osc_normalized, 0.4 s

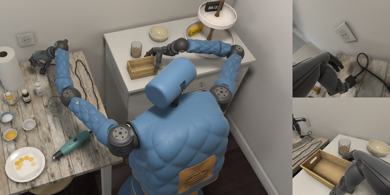R 526 -132 149, -11 50 -86, 99 -5 -15, 87, tips 17 -7 123, 28 97 125, 6 97 124, -17 96 121. L 810 385 85, 7 15 -99, -61 -78 -16, 44, tips 17 -18 123, 26 -78 125, 6 -78 124, -13 -41 66. Camera -431 556 1422, 48 -35 -80, -48 -87 9

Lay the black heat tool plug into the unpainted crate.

[-0.001, 0.003, 0.040, 0.000, 0.000, 0.000, -0.45, -0.004, 0.014, -0.006, -0.006, -0.018, -0.001, 0.000, -0.012, 0.000, -0.001, -0.007, 0.005, 0.001, -0.002, -0.066, 0.000, 0.000, 0.000, 0.09, -0.002, 0.067, 0.013, -0.002, -0.020, 0.009, 0.000, -0.017, 0.009, 0.000, 0.001, 0.013]
